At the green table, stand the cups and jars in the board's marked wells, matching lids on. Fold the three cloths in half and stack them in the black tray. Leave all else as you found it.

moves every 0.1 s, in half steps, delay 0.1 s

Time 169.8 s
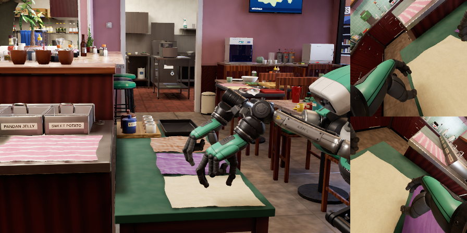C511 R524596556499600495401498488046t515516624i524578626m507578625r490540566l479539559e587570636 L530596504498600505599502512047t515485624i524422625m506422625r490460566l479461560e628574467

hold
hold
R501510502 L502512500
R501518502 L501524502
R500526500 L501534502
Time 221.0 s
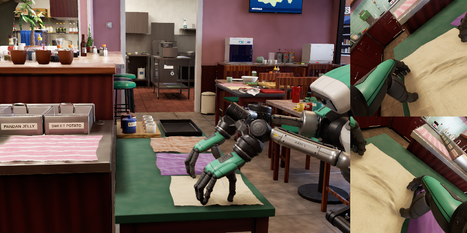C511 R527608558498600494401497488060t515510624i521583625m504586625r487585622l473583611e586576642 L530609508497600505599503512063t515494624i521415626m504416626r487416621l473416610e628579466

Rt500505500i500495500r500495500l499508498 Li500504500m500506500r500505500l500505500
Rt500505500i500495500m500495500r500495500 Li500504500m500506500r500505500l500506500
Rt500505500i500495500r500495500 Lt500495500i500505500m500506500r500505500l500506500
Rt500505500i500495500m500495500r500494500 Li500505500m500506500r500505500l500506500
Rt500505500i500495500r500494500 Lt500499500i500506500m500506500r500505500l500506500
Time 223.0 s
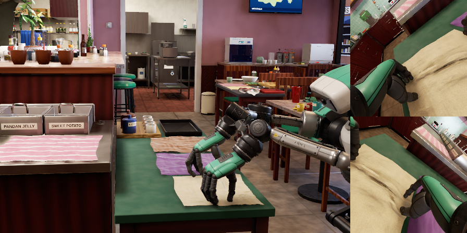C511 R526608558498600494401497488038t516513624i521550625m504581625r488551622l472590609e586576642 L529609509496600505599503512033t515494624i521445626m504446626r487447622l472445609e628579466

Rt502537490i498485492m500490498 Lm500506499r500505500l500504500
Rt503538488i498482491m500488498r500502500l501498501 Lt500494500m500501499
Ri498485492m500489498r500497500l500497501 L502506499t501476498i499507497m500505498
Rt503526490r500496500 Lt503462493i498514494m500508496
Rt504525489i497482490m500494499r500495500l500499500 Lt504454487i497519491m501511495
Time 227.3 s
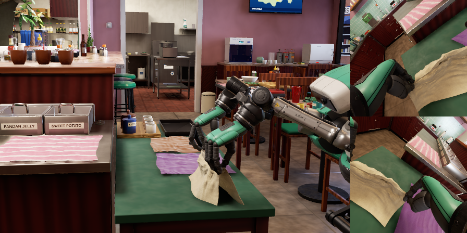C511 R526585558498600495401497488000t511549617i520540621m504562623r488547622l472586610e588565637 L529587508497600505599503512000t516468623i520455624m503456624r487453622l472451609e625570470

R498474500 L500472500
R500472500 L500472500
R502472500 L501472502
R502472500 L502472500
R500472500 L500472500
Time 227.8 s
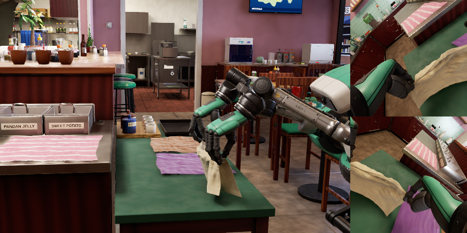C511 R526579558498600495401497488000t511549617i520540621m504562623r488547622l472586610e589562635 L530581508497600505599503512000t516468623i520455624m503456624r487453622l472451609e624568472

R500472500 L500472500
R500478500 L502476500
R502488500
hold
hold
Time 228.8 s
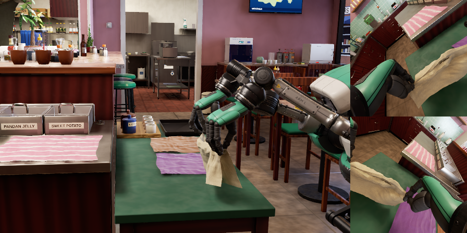C511 R526573558498600495401497488000t511549617i520540621m504562623r488547622l472586610e590560633 L530575508497600504599503512000t516468623i520455624m503456624r487453622l472451609e623566473

hold
R496494516499500504500e493510511 L496492516501500504500e488506507
R493488531498500508500e495510530 L491484531501500506500
R488486542498500508500 L488484542498500508500
R488478542498500510500 L488474542498500510500
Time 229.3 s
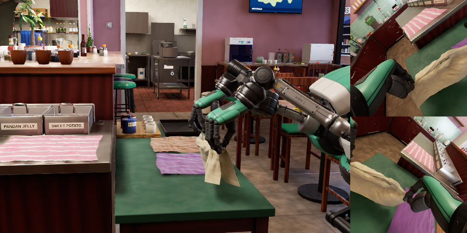C511 R526573561496600494401495488000t511549617i520540621m504562623r488547622l472586610e589562636 L529575511495600505599505512000t516468623i520455624m503456624r487453622l472451609e621567475

R493482541500500510500 L494480542500500510500
R493488541500500510500 L490484543500500510500
R488494551500500508500 L486492550500500510500
R486498560498500510500 L486496560498500510500
R487498567498500510500 L489496565497500512500
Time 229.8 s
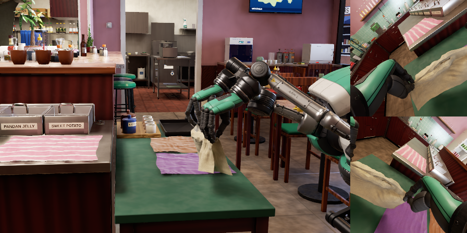C511 R522569572487599493402487488000t511549617i520540621m504562623r488547622l472586610e590562646 L525570522486599504598513512000t516468623i521455624m503456624r487453622l472451609e618565479

R489498567499500512500e512512562 L489496567499500512500e484488523
R489498565500500510500e515512559 L489496565499500512500
R487500565500500510500e518512557 L489496565499500512500
R487500567498500510500 L489498567499500512500
R487500567499500512500 L487498567500500510500
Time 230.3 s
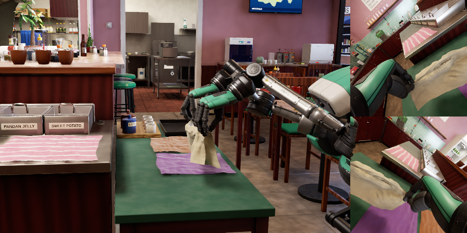C511 R518569588478597492403477488000t511549617i520540621m504562623r488547622l472586610e593566661 L522569538476597502597523512000t516468623i521455624m503456624r487453622l472451609e614563486

R489500565499500512500 L487498565498500510500
R489500565499500512500 L487496565497500512500
R487498565498500510500 L487498565499500512500
R487500567498502510500 L487498565499500512500
R487500565500502510500e530514546 L489498565499500512500e486490542
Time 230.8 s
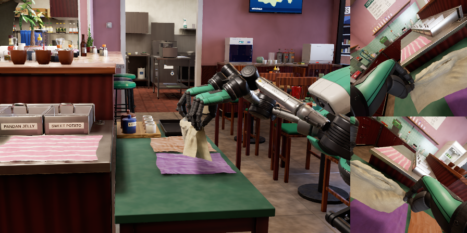C511 R515569605469595491406468488000t511549617i520540621m504562623r488547622l472586610e598571674 L518569555467595501594532511000t516468623i521454624m503456624r487453622l472451609e608562496

R487500565499500512500 L489498567499500512500
R489496565499500512500 L489496565499500512500
R490500563498500510500 L488498561500500510500
R493500539498500508500 L493498539
R496500516
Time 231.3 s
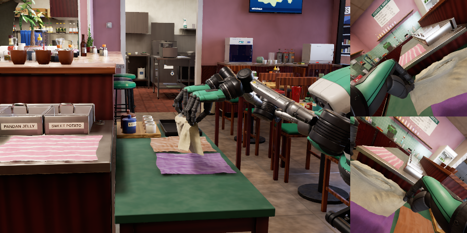C511 R511569621460591490409459489000t511549617i520540621m504562623r488547622l472586610e605575684 L514568571458591500590541511000t516468623i521454624m503456624r487453622l472451609e605560507

L500500498500500502500
hold
L500500500
hold
Lt503469486
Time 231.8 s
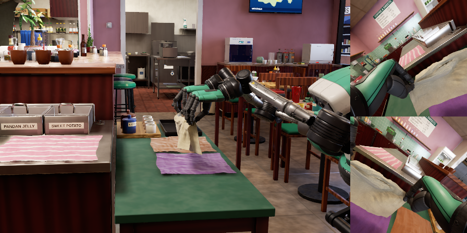C511 R510569623458590489410457489000t511549617i520540621m504562623r488547622l472586610e606576685 L514568573457590500590543511000t516468623i521454624m503456624r487453622l472451609e604560508

hold
B500497500
L502498500 B500491500
B500482500
B500474501
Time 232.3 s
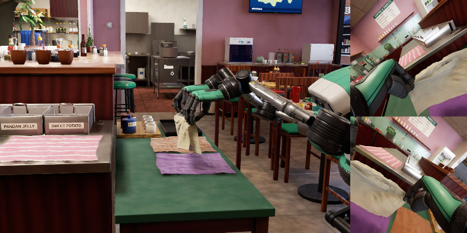C511 R510569624458590490410457489000t511549617i520540621m504562623r488547622l472586610e606576687 L514568574457590500590543511000t516467623i521454624m503456624r487453622l472451609e604560510

B500466501
B500460501
B500453501
B500447501
B500441501
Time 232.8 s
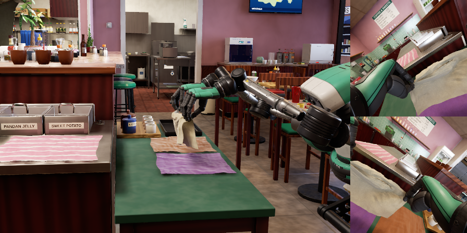C511 R508569641458590490410457489000t511549617i520540621m504562623r488547622l472586610e603576704 L512568591457590500590543511000t516467623i521454624m503456624r487453622l472451609e602560527

B500437501
B500433501
B500429501
B500426501
B500425502
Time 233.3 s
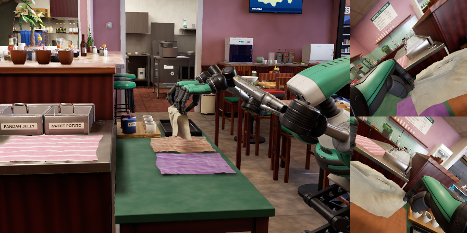C511 R504569673458590489410457489000t511549617i520540621m504562623r488547622l472586610e599576736 L508568623457590500590543512000t516467623i521454624m503456624r487453622l472451609e599560559

B500424502
B500424501
B500424501
B500426501
B501429502
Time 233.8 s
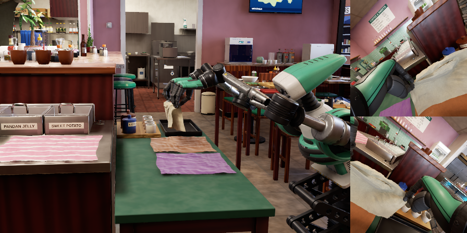C511 R499569710459590489410457488000t511549617i520540621m504562623r488547622l472586610e594576773 L503568661457590500590543512000t516467623i521454624m503456624r487453622l472451609e594560597

B500433501
B500437501
B500441501
B500446501
B500452501
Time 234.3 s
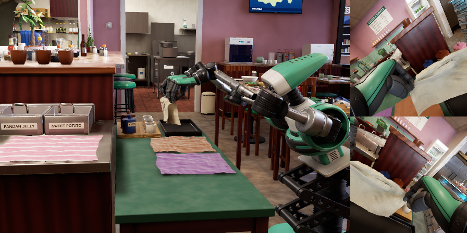C511 R495569743459590489410457488000t511549617i520540621m504562623r488547622l472586610e589576806 L499568693457590499590543512000t516467623i521454624m503456624r487453622l472451609e590560629

B500459501
B500467501
B500474500
B500482500
B500489500
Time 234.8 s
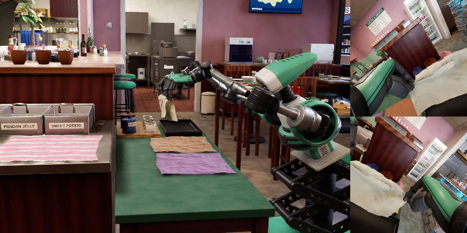C511 R492569762459590488410457488000t511549617i520540621m504562623r488547622l472586610e586576826 L496568712457590499590543513000t516467623i521454624m503456624r487453622l472451609e588560649

hold
hold
hold
hold
hold
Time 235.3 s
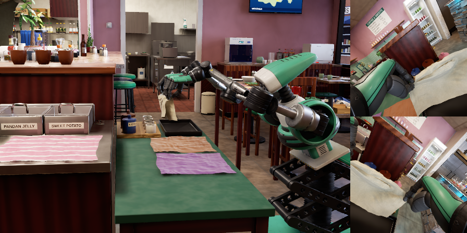C511 R492569764459590489410457488000t511549617i520540621m504562623r488547622l472586610e586576828 L496568714457590499590543513000t516467623i521454624m503456624r487453622l472451609e588560651

R497514503 L497516503
R495528505 L495532505500502500500
R494538509500502500500 L492542508
R494536509 L492540508
R494534509500502500500 L494542509500502500500
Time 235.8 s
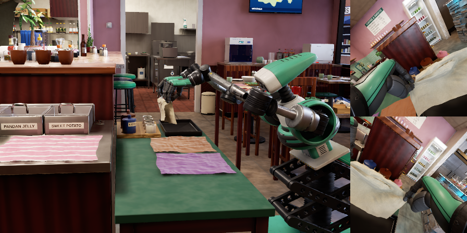C511 R491574765459590489410457488000t511549617i520540621m504562623r488547622l472586610e586578830 L495573716457590500590543512000t516467623i521454624m503456624r487453622l472451609e587563651

R496534507 L496540507
R505528505 L503532505
R516522504 L514522503
R522516503 L522516503e506498485
R524516501 L524516503
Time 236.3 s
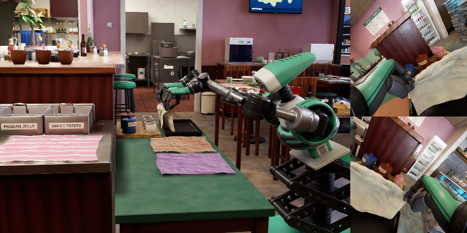C511 R491582767459590489410457489000t511549617i520540621m504562623r488547622l472586610e589581832 L495583717457590500590543511000t516467623i521454624m503456624r487453622l472451609e586567650

R522518503500500498500 L522516503
R522518503 L522518503
R524516503 L524518501
R528516502 L528518502
R530516503 L530516505
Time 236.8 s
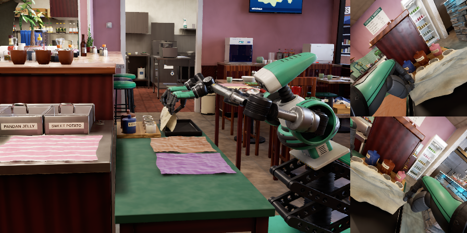C511 R496586768459591489410458489000t511549617i520540621m504562623r488547622l472586610e592583836 L501587718457590500590543511000t516467623i521454624m503456624r487453622l472451609e586568647

R530516503 L528516504
R530516505 L528516502
R530516503 L528518502
R528516502 L528518504
R526516504 L526516504
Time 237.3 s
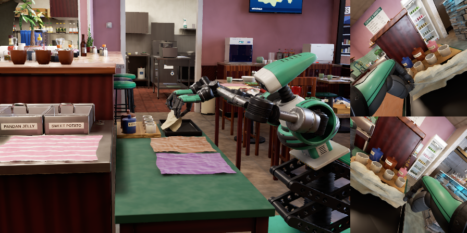C511 R504591768459590489410458489000t511549617i520540621m504562623r488547622l472586610e598584840 L508591719457590500590543511000t516467623i521454624m503456624r487453622l472451609e587569644

R524516503 L524516501e504498493
R524516503 L524516501
R526516502 L526514504
R524516501 L524514503
R516508502 L516510502
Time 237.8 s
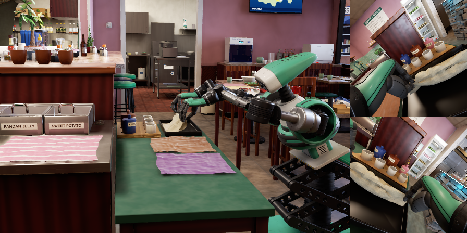C511 R510595769459590489410458489000t511549617i520540621m504562623r488547622l472586610e603585843 L514596720457590500590543511000t516467623i521454624m503456624r487453622l472451609e588570642

R506502501
hold
hold
hold
R508502502 L506502501
R514504501 L514504503
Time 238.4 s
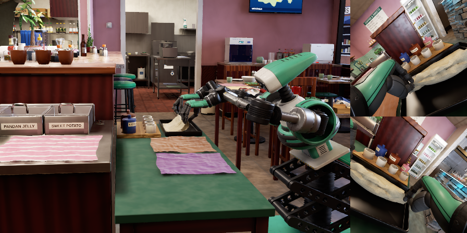C511 R512596769459591489410458489000t511549617i520540621m504562623r488547622l472586610e605586844 L516597720457590500590542511000t516467623i521454624m503456624r487453622l472451609e588571641

R518506502 L518506502
R518508502 L518506502
R516508502 L516508502
R516508502 L516508502
R516508502 L516510502
